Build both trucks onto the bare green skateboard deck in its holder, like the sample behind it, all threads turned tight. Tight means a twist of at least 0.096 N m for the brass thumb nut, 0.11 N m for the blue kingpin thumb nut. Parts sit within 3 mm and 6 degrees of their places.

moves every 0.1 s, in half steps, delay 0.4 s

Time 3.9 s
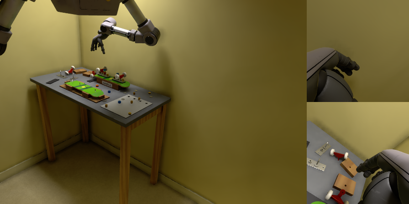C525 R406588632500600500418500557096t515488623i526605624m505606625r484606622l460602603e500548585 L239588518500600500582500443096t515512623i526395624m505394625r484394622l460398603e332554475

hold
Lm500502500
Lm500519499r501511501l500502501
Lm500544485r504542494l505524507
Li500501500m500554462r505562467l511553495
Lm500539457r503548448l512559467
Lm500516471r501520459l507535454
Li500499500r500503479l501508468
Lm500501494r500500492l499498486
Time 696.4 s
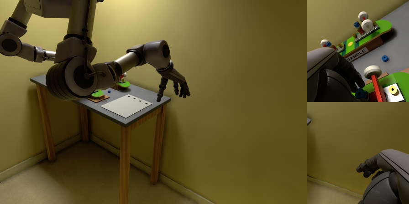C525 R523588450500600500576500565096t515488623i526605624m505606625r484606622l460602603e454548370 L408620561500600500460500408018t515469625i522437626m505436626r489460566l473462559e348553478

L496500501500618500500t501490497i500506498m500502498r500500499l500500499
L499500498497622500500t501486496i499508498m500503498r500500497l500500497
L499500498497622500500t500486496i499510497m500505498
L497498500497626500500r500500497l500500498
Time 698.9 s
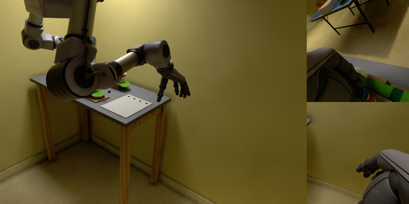C525 R523588450500600500576500565096t515488623i526605624m505606625r484606622l460602603e454548370 L408620561499600501459499591014t514468625i522438626m505439625r488458557l472461552e341555534

L503498498502374496500r500501506l500501505
L503498498503374498500m500501500r500500504
L504498499502374499500
L504500499502372499500r500500501l500500501
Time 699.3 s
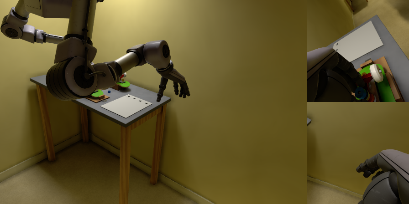C525 R523588450500600500576500565096t515488623i526605624m505606625r484606622l460602603e454548370 L408620561498600500404499527021t515471625i522435626m505435626r488459559l473462554e324543527

L503500500503382500500r500500501
L503498500503424500500
L503498500
hold
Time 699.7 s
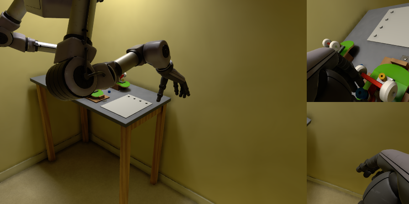C525 R523588450500600500576500565096t515488623i526605624m505606625r484606622l460602603e454548371 L408620561500600499424499435021t515471625i522435625m505436626r489460565l473463559e337551487

L500500500501498502500
hold
hold
Lt500498500i500501500m500502500
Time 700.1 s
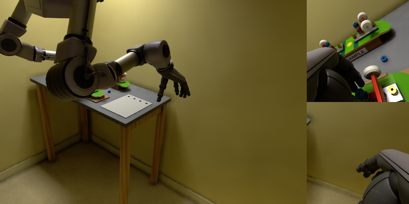C525 R523588450500600500576500565096t515488623i526605624m505606625r484606622l460602603e454548371 L408620561501600500459500409021t515471625i522435625m505436626r489460566l473463560e347553478

L500500500500502500500t500494500i500505500m500505500
Lm500506500
L500500500500510500500t500499500i500505500m500506500
L500502500500550500500i500501500m500503500
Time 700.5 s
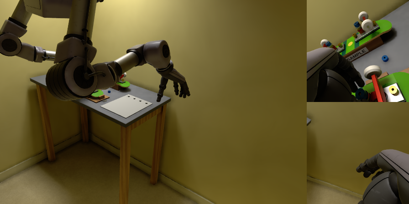C525 R523588450500600500576500565096t515488623i526605624m505606625r484606622l460602603e454548370 L408620561500600500460500408020t515471625i522435625m505436626r489460566l473463560e348554478

L499502498500594500500t501491498i500503499m500503498r500500499l500500499
L496500501500618500500t501484495i500505498m500505497r500500497l500500498
L497500500499624498500t501481493i499508497m500506496l500500497
L500498500497624500500t501483494i499509497m500507497r500500497
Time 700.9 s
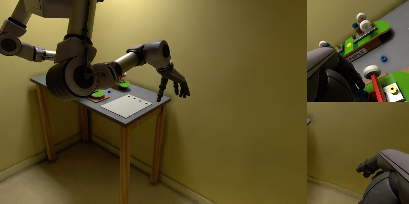C525 R523588450500600500576500565096t515488623i526605624m505606625r484606622l460602603e454548370 L409620561500600500448500414013t515469625i522440626m505442626r489460566l473463560e344553481

L500498500497626500500r500500497l500500498
L502500499500490500500m500508497l500500498
Lr500500497l500500498
hold
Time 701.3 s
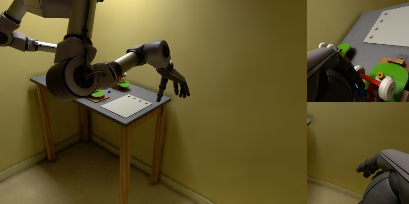C525 R523588450500600500576500565096t515488623i526605624m505606625r484606622l460602603e454548370 L408620561500600501405500470010t515465624i522439625m505441625r489460563l473463557e328548501

L498500504r500499497l500499498
hold
Lt502487496i499508497m500506497r500499498l500499498
Lt501491497i500506498m500504498r500499499
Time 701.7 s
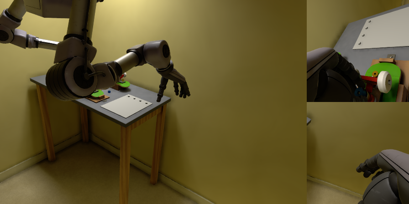C525 R523588449500600500576500565096t515488623i526605624m505606625r484606622l460602603e454548371 L408620560500600501403500478009t514465624i522440625m505441625r489460559l473463555e324546510

Lt500496499i500502499m500502499
L500500500500496500500t499500500i500500501m500500501r500501501l500500501
L502500499500472500500t500501500i500499500m500499500r500501501
L502500499500440500500
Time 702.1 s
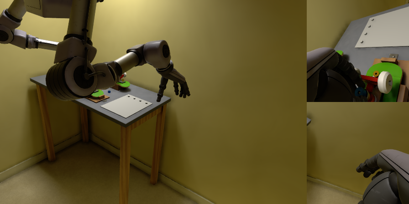C525 R523588450500600500576500565096t515488623i526605624m505606625r484606622l460602603e454548370 L408620561499600501403500477010t515465624i522439625m505442625r488458557l473461552e325546508

L502500496500420500500i500500499m500499499
L500500497500412500500t500501500i500498500m500498500
L502500499500412500500t501503500i500497500m500497500
L503500500500414500500m500497500
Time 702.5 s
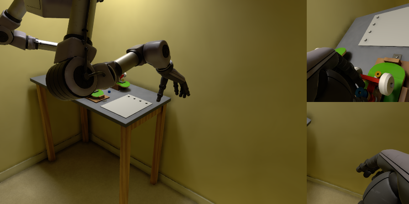C525 R523588450500600500576500565096t515488623i526605624m505606625r484606622l460602603e454548371 L408620561499600500409500458014t514468624i522437626m505440625r488459557l473461553e328548500

L503498500502440499500i500499500
Li500501500r500501503l500501502
L498500501501494502500i500501500r500501506l500501504
Lr500501506l500501505
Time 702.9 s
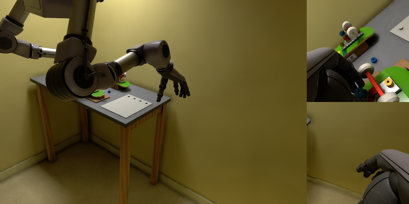C525 R523588450500600500576500565096t515488623i526605624m505606625r484606622l460602603e454548371 L409620560500600499449499414019t515470624i522435625m505436625r488459557l473461553e344553480

Lr500500505
Lt500499500i500501500m500502500r500500503l500500503
Lt500495500i500504500m500505500
Li500505500m500506500
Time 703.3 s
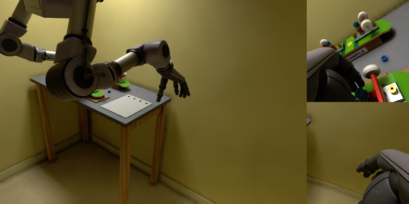C525 R523588450500600500576500565096t515488623i526605624m505606625r484606622l460602603e454548371 L409620560500600500460500408020t515470624i522436625m505435626r489460562l473462556e348553477

Lt500495500i500505500m500506500
Lt500498499i500501499m500502499
Lt501493498i500503499m500503498r500500499l500500499
Lt501487496i500506498m500505497r500500497l500500497
